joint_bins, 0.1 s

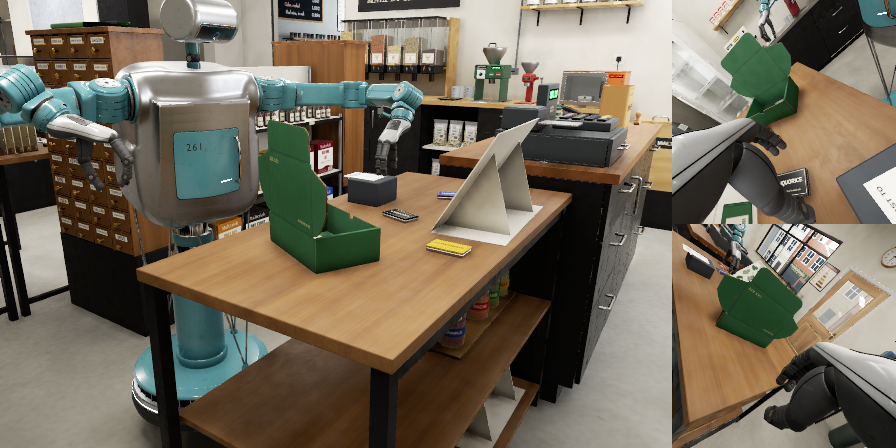R joints 78 83 -55 100 117 -61 -37, 498 -373 204, 14 15 -98, 65 73 21, 33, tips 15 23 125, 21 71 126, 4 71 125. L joints 89 81 -76 94 119 -71 -58, 467 397 129, 0 0 -100, -40 92 0, 83, tips 15 2 124, 22 -96 125, 4 -96 125. Torso joints 243. Base. Camera 1520 -668 425, -73 61 -30, 64 77 0

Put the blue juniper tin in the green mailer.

128 128 128 128 128 128 128 87 128 128 128 128 128 128 128 128 128 125 134 129 120 130 125 121 222 128 128 128 128 128 128 128 128 128 128 128 128 128
